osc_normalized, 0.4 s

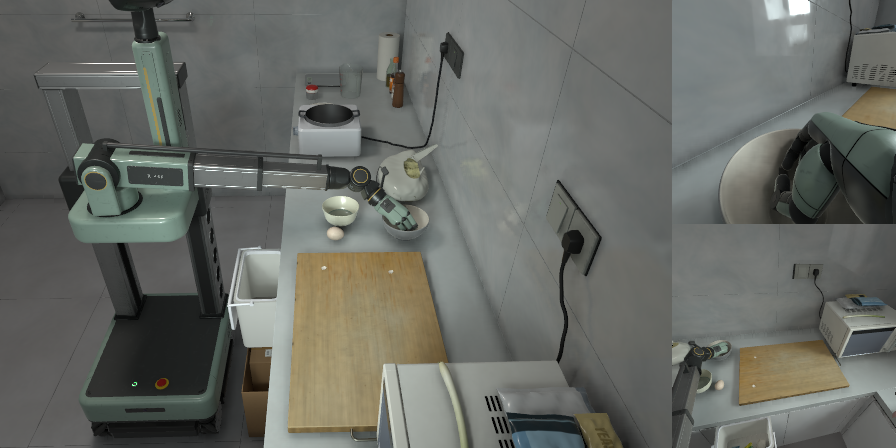R 69 928 34, -11 59 -80, 91 38 16, 2, tips 18 33 106, 19 57 108, 6 43 69, -10 41 62. Camera 1381 634 1003, -81 3 -59, 3 100 1

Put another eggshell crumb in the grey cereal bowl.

[-0.004, -0.001, 0.003, 0.000, 0.000, 0.000, 0.74, -0.002, -0.042, 0.000, -0.006, 0.050, 0.000, 0.000, 0.000, 0.010, 0.000, 0.000, 0.020]
